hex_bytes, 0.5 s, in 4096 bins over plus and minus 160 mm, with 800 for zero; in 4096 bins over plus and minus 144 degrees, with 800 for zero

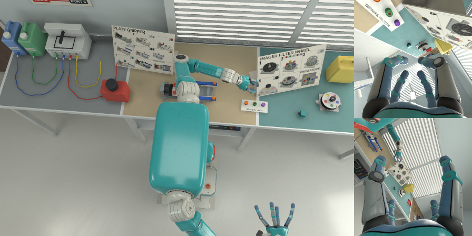R 327 1281 49, 0 8 100, 93 -37 3, 126, tips 0 -73 123, 72 0 123, 0 72 123, -72 0 123. L 358 1576 732, 78 62 -7, -6 18 98, 32, tips 0 23 123, 22 0 123, 0 -22 123, -22 0 123. Base. Camera 1814, -6 94 33, 100 6 0

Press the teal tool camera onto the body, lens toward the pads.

7F08157FE8008008000008008008008008008008008008008008008007FA7FE810800800800BF5800800800800800800800800800800800800E4D7FF802
